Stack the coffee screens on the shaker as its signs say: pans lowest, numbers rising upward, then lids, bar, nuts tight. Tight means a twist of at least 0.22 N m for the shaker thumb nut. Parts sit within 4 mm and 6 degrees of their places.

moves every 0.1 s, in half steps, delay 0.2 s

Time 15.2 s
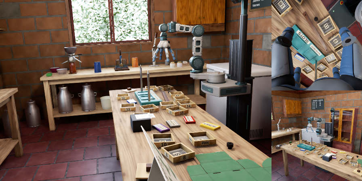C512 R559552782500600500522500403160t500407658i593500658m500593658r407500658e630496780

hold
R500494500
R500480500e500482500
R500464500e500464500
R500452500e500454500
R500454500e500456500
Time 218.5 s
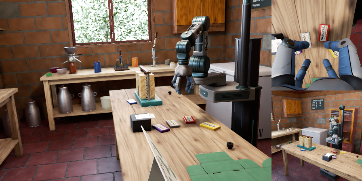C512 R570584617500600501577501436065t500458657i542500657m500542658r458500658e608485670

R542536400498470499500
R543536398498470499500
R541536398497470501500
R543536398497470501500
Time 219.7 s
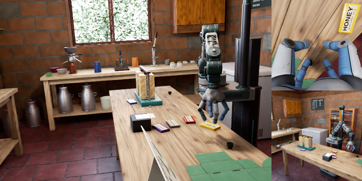C512 R596608553500600501600500496065t500458657i542500657m500542658r458500658e607500613

R537542409497474501500
R531542422497478501500
R522538442498484499500
R510532463498490499500
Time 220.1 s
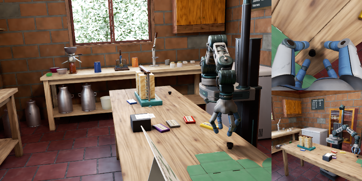C512 R604617533500600501599500515065t500458657i542500657m500542658r458500658e612514597

R504522482
R500510494497498501500
hold
hold
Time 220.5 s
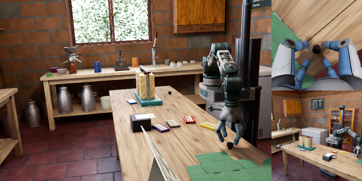C512 R607623526500600501598500522065t500458657i542500657m500542658r458500658e614525590

hold
R499522502
R499544502
R499544502
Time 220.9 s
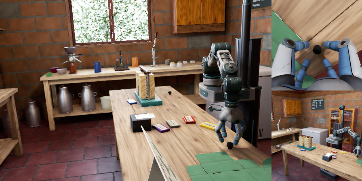C512 R607623526500600500597500522065t500458657i542500657m500542658r458500658e614525590

R500528500
R500512500498502499500
hold
R498498499500500500500
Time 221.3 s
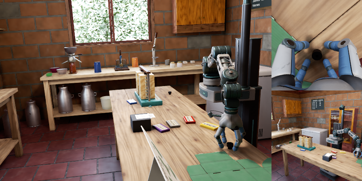C512 R607631526500600500598500522065t500458657i542500657m500542658r458500658e614529588

hold
hold
Rt500511500i489500500m500487499r513500499
hold
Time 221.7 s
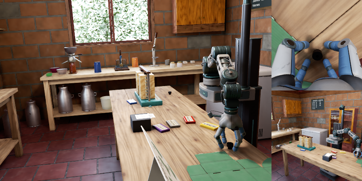C512 R607631526500600500598500522065t500458657i542500657m500542658r458500658e614529588

Rt500512500i489500500m500487499r513500499
Rt500510500i489500500m500493500r510500500
Rt500505500i496500500r504500500
Rt500505500i496500500m500496500r504500500
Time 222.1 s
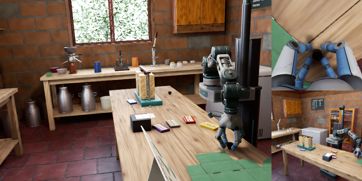C512 R607631526500600500598500522040t500470657i531500657m500529657r471500657e614529588

Rt500502499i498500499r502500499
Rt500507497i488500496m500489496r511500496
Rt500502499i497500499m500497499r503500499
Rt500506498i491500497m500490496r509500497
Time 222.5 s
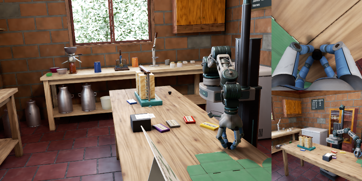C512 R607631526500600500598500522030t500476657i526500657m500525657r476500657e614529588

Rt500511496i485500493m500483492r516500493
Rt500511495i484500492m500482491r517500492
Ri486500493m500485492r514500493
Rt500508496i488500494m500487493r512500494
Rt500507497i489500495m500488495r511500495
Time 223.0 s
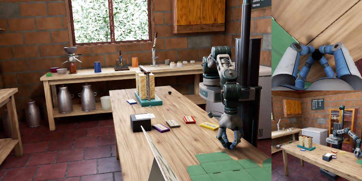C512 R607631526500600500598500522025t500479656i523500656m500522656r479500656e614529588

Rt500506497i490500495m500489495r510500495
hold
Ri490500496
R500498500t500507497i489500495m500488494r511500495
R500494500t500508497i488500495m500487494r512500494
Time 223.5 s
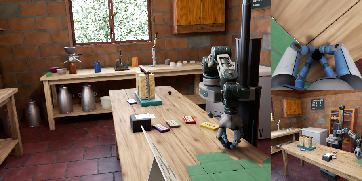C512 R607631526500600500598500522025t500478656i523500656m500522656r479500656e614529588

R499488502i487500494m500486494r513500494
R499482504500502500500
R493466508500506500500m500487494
R489450515500512500500i488500494r512500494
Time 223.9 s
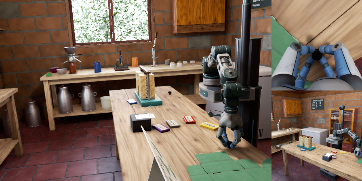C512 R607629526500600500598500522025t500478656i523500656m500522656r479500656e614528588

R475438530500522500500i489500495m500488495r511500495
R466436543500530500500e485434537
R457440551500536500500t500507497i490500496m500489495r510500495
R459446552501538498500
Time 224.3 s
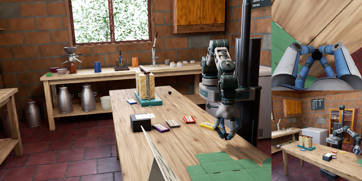C512 R603619531499600500599501510025t500478656i523500656m500522656r479500656e612520593

R457452553503540499500
R455454552502540501500r510500496
R457454553502540501500
R457454553500538500500
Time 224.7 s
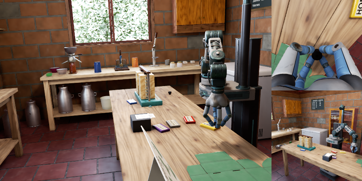C512 R594608542500600500598500482025t500478656i523500656m500522656r479500656e608508602

R455454552501538498500
R455456552501538498500
R457456553502540501500t500506498i491500496m500490496r509500496
R457456551502540501500
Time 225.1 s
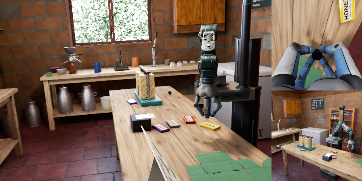C512 R585598553500600499590500456025t500478656i523500656m500522656r478500656e605499613

R457456551502538501500
R460460548501534498500i492500496m500491496
R468468538501528498500t500505498i493500497r508500497
R478478528502520501500m500492497r507500497
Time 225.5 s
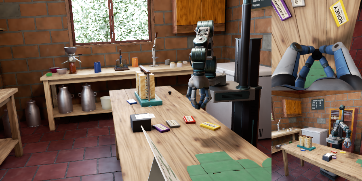C512 R577589564500600500574500432025t500478656i523500656m500523657r478500656e602494623

R489488515502510501500i494500497m500493497
Rt500504498r506500497
Ri494500498
hold
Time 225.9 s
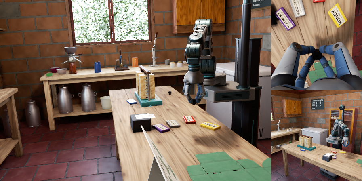C512 R573585569500600500565500424026t500478656i523500656m500523657r478500656e601491628

Rt500505497i493500497m500492496r508500496
Rt500506497i491500496m500490495r509500496 B500500498
B500500490
Rt500508497i488500495m500487494r512500495 B500500479
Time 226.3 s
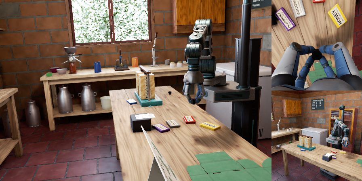C512 R573585569500600500565500424026t500478656i523500656m500523656r478500656e601491628

Rt500509496i486500493m500486493r514500493 B500500467
R497500501m500485493 B500500457
Rm500486493 B500500448
R497500501i487500494r513500494 B500500441
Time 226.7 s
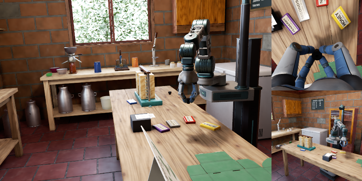C512 R564585575500600500559500420025t500479656i522500656m500522656r479500656e598491631

B500500435
R499500502500502500500 B500500429
B500500424
B500500422
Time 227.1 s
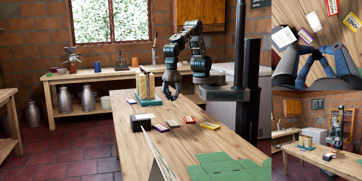C512 R545585594500600500543500410025t500479656i522500656m500522656r479500656e589491642

R499498502 B500500421
B500500421
B500500422
B500500426
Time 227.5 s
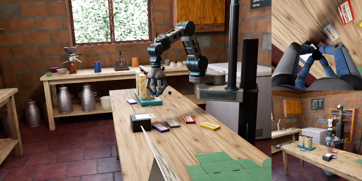C512 R526585623500600500520500402025t500479656i522500656m500522656r479500656e580491659

B500500432
B500500438
B500500446
R501500498 B500500454
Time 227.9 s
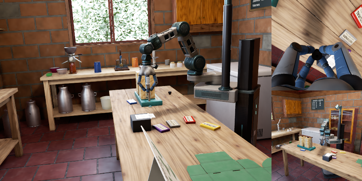C512 R515585652500600500498500400025t500479656i522500656m500522656r479500656e576491677

B500500464
B500500474
R501500498 B500500485
R501500496
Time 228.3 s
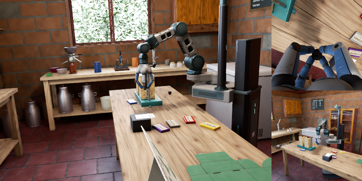C512 R511585671500600500485500401025t500479656i522500656m500522656r479500656e575491688

hold
hold
hold
R502494507500504500500
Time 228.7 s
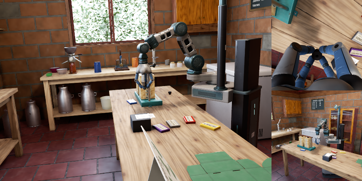C512 R511585673500600500484500401025t500479656i522500656m500522656r479500656e575491690

R503488516500510500500
R505480529500518500500
R507472541500524500500
R508464551500530500500
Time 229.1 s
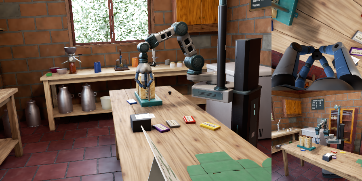C512 R511584675500600500479500402025t500479656i522500656m500522656r479500656e576491691

R510460556500534500500
R511458561500536500500
R511458561500536500500
R511458561500536500500
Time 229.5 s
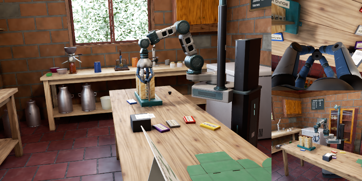C512 R513576685500600500458500409025t500479656i522500656m500522656r479500656e580489695

R511458561500536500500
R511458561501536498500
R509458560501536498500
R510458558500536500500
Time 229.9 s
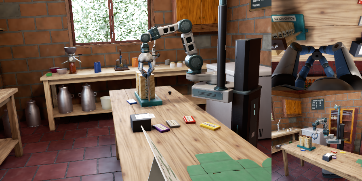C512 R516567698499600500436500423025t500479656i522500656m500522656r479500656e586487701

R510460558500536500500
R511460561500536500500
R509462560500536500500
R510470558500536500500
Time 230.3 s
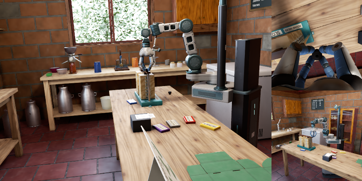C512 R518559710500600500418500443025t500479656i522500656m500522656r479500656e590486704

R510482556500532500500
R505502540500522500500
R504518520501512498500
R501516504
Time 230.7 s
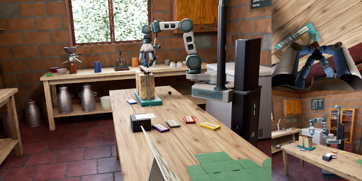C512 R520554722499600500407499464025t500479656i522500656m500522656r479500656e592486708

R500506500
hold
hold
hold
R500510500
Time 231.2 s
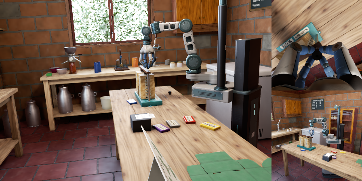C512 R521556724500600500406500467025t500479656i522500656m500522656r479500656e591486709

R499518502
R499518502
R499514502
R502510501
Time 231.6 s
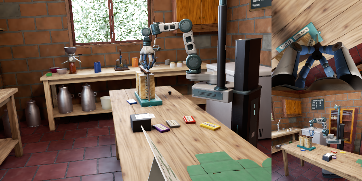C512 R521559724500600500406500467025t500479656i522500656m500522656r479500656e591486709

R500508500
R500504500
Rm500487494r514499493
hold
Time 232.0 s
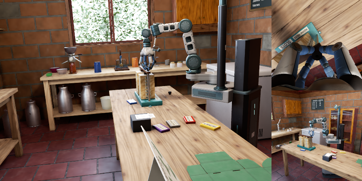C512 R521560724500600500406500467025t500479656i522500656m500522656r479500656e590486709

hold
R501502503500514500500
R501502503500532500500i486499493m500486494r514499493
R502500501500564500500
R500500500500594500500
R499502502500610500500
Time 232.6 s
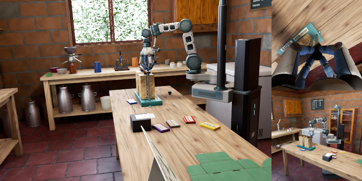C512 R521560724500600500403500477025t500479656i522500656m500522656r479500656e590486709

R499502502500612500500
R499500502500612500500
R499500502500612500500
R499500502500612500500
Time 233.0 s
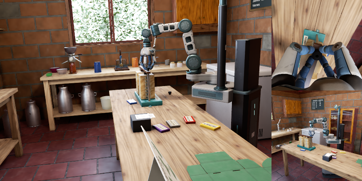C512 R521560724500600500412500547025t500479656i522500656m500522656r479500656e590486706

R499500502500612500500e495502477
R499500502500612500500
R499500502502612501500
R501500503502610501500
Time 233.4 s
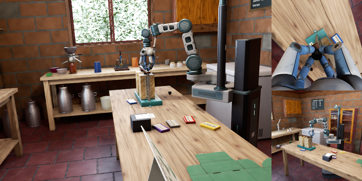C512 R521560724500600500472501596025t500478656i522500656m500522656r479500656e589486702

R501500503499610502500
R501500504499612502500
R501500504500612500500
R501500504500612500500
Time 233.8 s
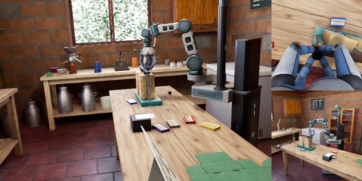C512 R521561724500600500549500587025t500478656i522500656m500522656r479500656e588487699

R501500503500612500500
R501500503500612500500
R501500503500604500500
R501500503500568500500
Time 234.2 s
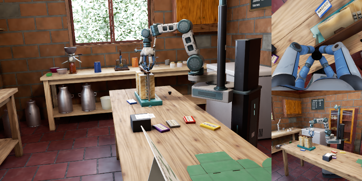C512 R521561724500600500597500525025t500478656i522500655m500522656r479500656e587487696

hold
hold
Ri486499494r515499493
Ri486499494r515499493
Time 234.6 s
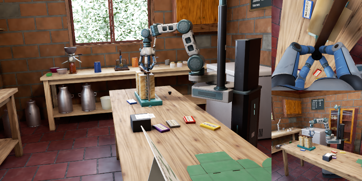C512 R520561724500600500597500475025t500478656i522500655m500522656r479500656e587487695

Rt500505498i493499497m500493497r508499497
R501500503500496500500t500501500i500500499m500499500r500500499
R501500503500488500500t500498500i502500500m500502500r498500500
R501500503500480500500t500496500i504500500m500504500r496500500
R501500503500456500500t500493500i507500501m500507500r494500500
R500500500500420500500t500492501m500508500r492500501
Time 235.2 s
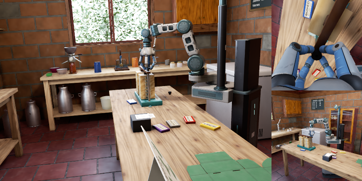C512 R520560724500600500598500479028t500477656i524500656m500524657r476500656e587487695

R500500500500394500500i505500501m500506501
R501500498500386500500i503500501
R500500500500386500500r499500501
R500500500500386500500e502498505
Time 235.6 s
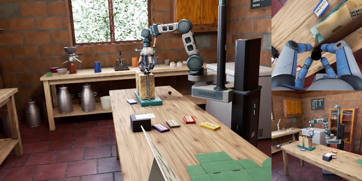C512 R521561724500600500593500537044t500469657i530500657m500531657r469500657e587487697

R500500500500386500500
R500500500500386500500
R502500501500386500500
R501500503500388500500
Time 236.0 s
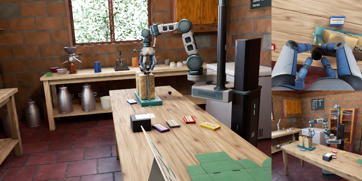C512 R521561724500600500536500593045t500468657i531500657m500532658r468500658e588486699

R500500500500388500500
R500500500500386500500
R500500500500386500500
R500500500500386500500
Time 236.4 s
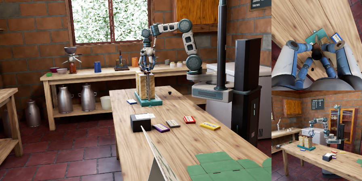C512 R521561724500600500457500590045t500468657i531500657m500532658r468500658e589486702

R500500500500386500500
R501500503500388500500
R501498503500388500500
R500498500500386500500
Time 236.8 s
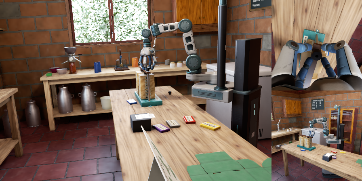C512 R521561724500600500405500530045t500468657i531500657m500532658r468500658e590486705

R500500500500386500500
R500500500500386500500e502502511
R500500500500386500500
R499500497500386500500
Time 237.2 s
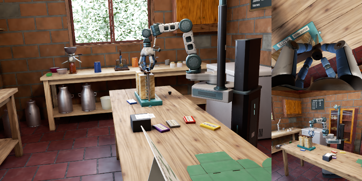C512 R521561724500600500413500451045t500468657i531500657m500532658r468500658e591486710

R500500500500388500500
R502500501500388500500
R500500500502386501500
R500500500502386501500
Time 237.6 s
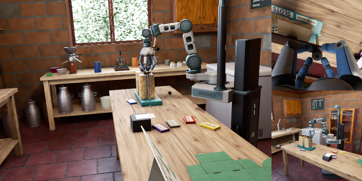C512 R521561724500600500476500403045t500468657i531500657m500532658r468500658e591486713

R500500500500386500500
R500500500500386500500
R500500500500388500500
R500500500500388500500
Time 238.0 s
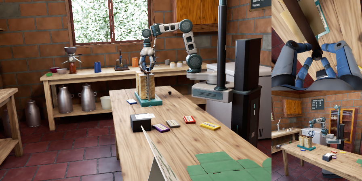C512 R521561724500600500555500416045t500468657i531500657m500532658r468500658e592486717

R502500501500410500500
R502500501500454500500
R500498500
hold
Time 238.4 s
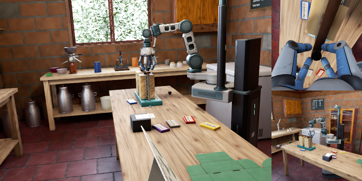C512 R521561724500600500596500471045t500468657i531500657m500532658r468500658e592487720

hold
R500502500499502502500t500505501i496500501m500495500r506500500
R500502500499506502500t500509501
R502500501500514500500t500505500i495500500m500495500r506500500
R502500501500528500500t500505500i494500500m500495500r506500500
